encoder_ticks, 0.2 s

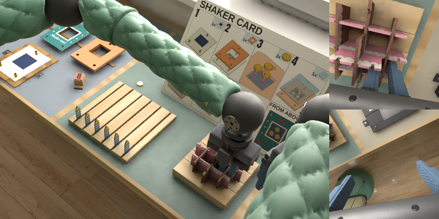R joints -9 117 16 106 117 -88 21, 634 -577 282, 0 0 -100, 0 -100 0, 110. L joints 99 -10 -99 70 -78 83 -89, 736 -370 60, -1 0 -100, 22 -98 0, 15. Torso joints 464. Camera 223 -719 903, 45 52 -73, 79 -61 5
1941,3377,2235,3249,3375,1047,2290,110,3170,1938,923,2843,1155,2991,1034,15,464

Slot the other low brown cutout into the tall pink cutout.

1943,3377,2235,3251,3375,1046,2291,110,3172,1939,924,2845,1155,2991,1035,15,464
